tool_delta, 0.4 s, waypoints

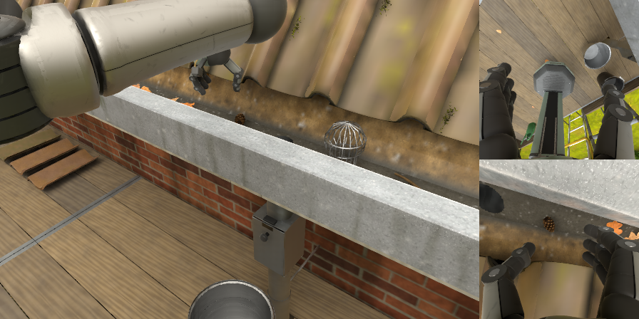R -73 391 922, 10 94 31, -95 0 30, 70, tips 0 -45 145, 23 43 146, 0 43 146, -23 43 146. L -511 266 810, 0 100 0, 100 0 9, 126, tips 0 76 145, 23 -74 147, 0 -74 147, -23 -74 147. Camera 1352, -3 57 82, 100 6 0

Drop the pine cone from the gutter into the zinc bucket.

R490489617501501500507t500498500i500501500m500501500r500501500 L500500500500500500500
